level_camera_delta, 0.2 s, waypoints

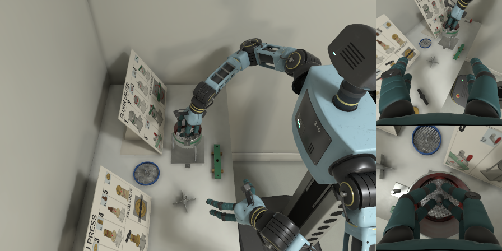R -21 1058 777, -35 92 -14, -38 0 93, 9, tips 19 -13 131, 19 12 131, -19 14 131, -19 -14 131. L 122 872 398, -41 61 68, 87 3 50, 112, tips 19 66 131, 19 -66 131, -19 -66 131, -19 66 131. Base. Camera 1203, 0 79 61, 100 1 0

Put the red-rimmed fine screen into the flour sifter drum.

R500500500500500500507t500496501i500504501m500502500r500498500 L500500500500500500500 B500500500
